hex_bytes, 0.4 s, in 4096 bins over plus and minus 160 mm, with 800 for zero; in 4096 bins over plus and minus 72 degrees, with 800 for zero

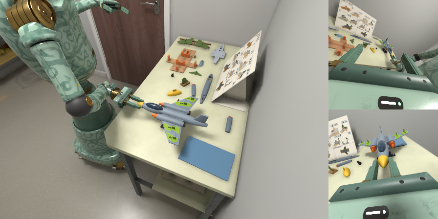R -136 669 628, 91 13 -39, -40 0 -92, 30. L -272 412 1142, 71 12 -70, -63 -35 -70, 110. Base. Camera 1540, -1 75 66, 100 2 0

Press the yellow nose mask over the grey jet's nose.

811808887800800800D1B8008037FD8008008000007FB8037FF
